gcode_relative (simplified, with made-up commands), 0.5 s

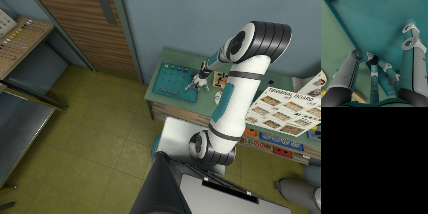R 554 48 21, 0 0 -100, 97 24 0, 18, tips 0 -18 146, 97 -31 142, 10 13 147, -10 13 147, -100 -32 140. Base. Camera -3 203 818, 35 10 -93, 28 -96 0

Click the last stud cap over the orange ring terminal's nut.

G91 G1 X-0.6 Y0.2 Z34.7 A0.0 B0.0 C0.0 S2.7
M100 (index) -2.1 0.7 1.0
